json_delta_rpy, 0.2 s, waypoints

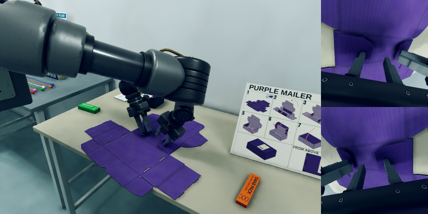R 568 -161 35, -3 50 -87, 5 -87 -50, 43. L 558 -61 36, 2 -50 -87, 4 -86 50, 44. Base. Camera 39 -705 567, 61 65 -45, 73 -68 2

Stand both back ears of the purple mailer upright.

{"right": {"position": {"x": 0.9, "y": -11.5, "z": 21.0}, "rotation": {"roll": 0.0, "pitch": 0.1, "yaw": 0.0}}, "left": {"position": {"x": 1.0, "y": 0.1, "z": -3.5}, "rotation": {"roll": 0.0, "pitch": 0.0, "yaw": 0.1}}, "base": {"forward": 0.1, "left": 0.0, "turn_left": 0.0}}
